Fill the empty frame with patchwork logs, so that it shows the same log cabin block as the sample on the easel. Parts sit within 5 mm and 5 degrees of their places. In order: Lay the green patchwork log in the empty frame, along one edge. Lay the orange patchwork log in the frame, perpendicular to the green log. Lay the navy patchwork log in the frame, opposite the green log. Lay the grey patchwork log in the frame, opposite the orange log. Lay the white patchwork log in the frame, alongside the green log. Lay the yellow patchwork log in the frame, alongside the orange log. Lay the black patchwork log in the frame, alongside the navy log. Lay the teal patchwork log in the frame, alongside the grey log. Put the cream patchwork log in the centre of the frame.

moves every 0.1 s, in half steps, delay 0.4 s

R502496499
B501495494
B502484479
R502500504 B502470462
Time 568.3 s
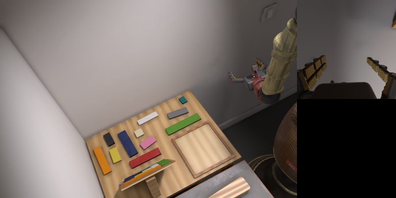C552 R588755474486534593405523478132e606628405

B502460449
B503456444
B503458447
B503468459
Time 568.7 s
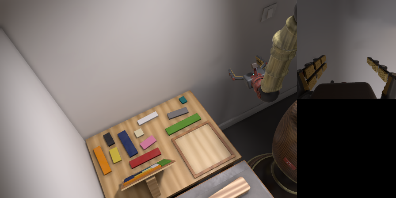C552 R590754480490533594404523482132e605628409

B502483478
hold
hold
hold
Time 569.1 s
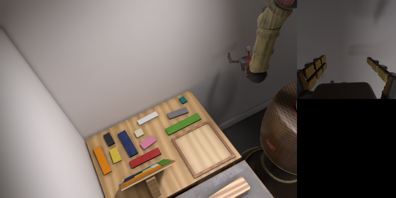C552 R596756508505534594403523497132e601628434

hold
hold
hold
hold
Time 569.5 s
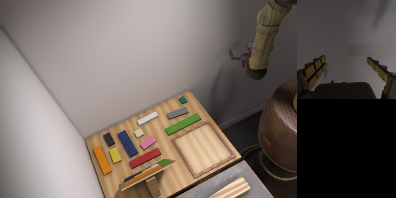C552 R598755509507534594403523499132e600627438

hold
hold
hold
R503502500
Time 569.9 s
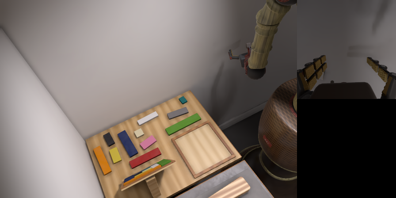C552 R597755511507534594403523499132e600628439

R503512500e498516501
R502528499e500532500
R503540497e497544500
R503546497e494550505
